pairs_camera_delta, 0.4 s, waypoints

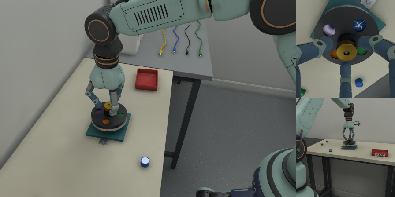R -120 20 663, -9 75 65, 99 11 2, 42, tips 0 -29 147, 25 14 147, -25 15 146. Camera 547, 8 -76 -65

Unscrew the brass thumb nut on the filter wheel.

position x=+0 y=+1 z=+1 rotation rx=+0.0 ry=+0.6 rz=+0.4 grip=-7 thumb thumb_x=+0 thumb_y=+2 thumb_z=-1 index index_x=-3 index_y=-1 index_z=-1 middle middle_x=+2 middle_y=-1 middle_z=-1
